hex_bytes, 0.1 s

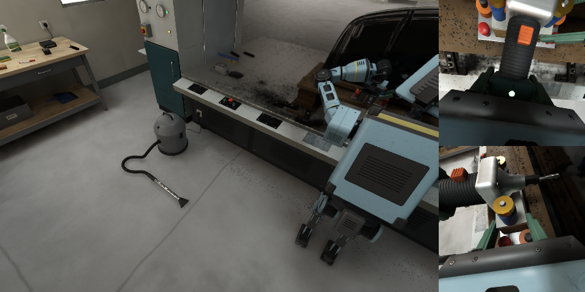R 1102 737 1260, -62 62 48, 62 0 78, 56. L 972 703 1209, 22 95 22, 71 1 -71, 70. Base. Camera 1046, 1 70 72, 100 -1 0

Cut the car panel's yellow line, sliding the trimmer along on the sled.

7DF7FF7D6800800800DA7805833802800800800742800800800
